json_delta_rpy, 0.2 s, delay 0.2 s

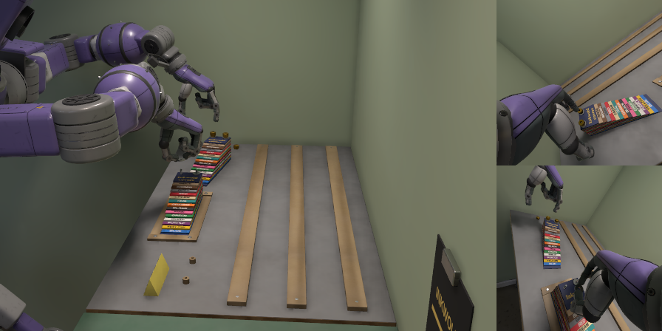R 461 143 100, -3 3 -100, 77 64 -1, 4, tips 18 32 107, 18 59 108, 7 44 65, -10 42 58. L 458 424 125, 0 0 -100, -100 -1 0, 48, tips 15 -3 124, 15 -90 126, 6 -44 74, -10 -40 66. Base. Camera 706 -1086 558, -7 93 -35, 100 8 0

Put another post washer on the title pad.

{"right": {"position": {"x": -1.1, "y": 2.5, "z": -5.5}, "rotation": {"roll": -0.1, "pitch": 0.0, "yaw": 0.0}, "grip": 0.00}, "left": {"grip": 0.51}}
